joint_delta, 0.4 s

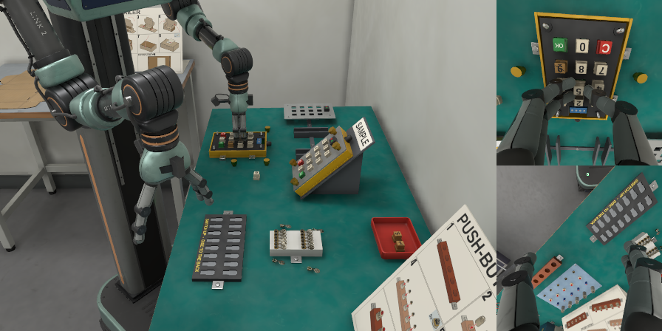R joints 14 -7 100 -7 -114 -91, 476 -204 202, 0 0 -100, 0 100 0, 126, tips 0 -75 146, 12 74 147, -12 74 147. L joints -48 15 121 10 -72 -41, 147 286 49, 0 0 -100, -66 75 0, 11, tips 0 14 145, 12 -14 147, -12 -14 147. Torso joints 889. Base. Camera 1002 -523 679, -60 59 -54, 72 70 -4

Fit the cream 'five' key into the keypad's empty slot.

L503496491498506496489t500497499i500502499m500503499 B500500500
